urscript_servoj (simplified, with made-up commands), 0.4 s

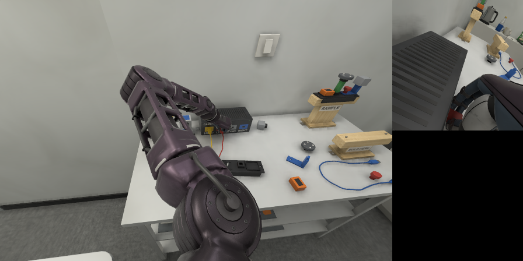R joints 107 41 115 93 32 21 -99, 95 -653 46, 4 -24 -97, -97 -25 2, 9, tips 11 27 104, 20 48 105, 6 49 105, -8 36 47, -18 35 43. Torso joints 578. Base. Head -75 41. Camera 70 -82 528, 19 -73 -66, -97 -26 0
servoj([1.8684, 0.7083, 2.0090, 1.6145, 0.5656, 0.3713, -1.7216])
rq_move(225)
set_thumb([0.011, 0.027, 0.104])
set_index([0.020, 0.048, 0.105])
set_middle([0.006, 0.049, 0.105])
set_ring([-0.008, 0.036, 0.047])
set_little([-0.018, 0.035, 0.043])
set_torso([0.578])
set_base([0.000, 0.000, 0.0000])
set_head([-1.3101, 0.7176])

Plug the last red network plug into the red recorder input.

servoj([1.7810, 0.7050, 2.0058, 1.5188, 0.5954, 0.4847, -1.6042])
rq_move(255)
set_thumb([0.020, 0.062, 0.084])
set_index([0.015, 0.028, 0.095])
set_middle([0.004, 0.031, 0.095])
set_ring([-0.008, 0.035, 0.047])
set_base([0.000, 0.000, 0.0002])
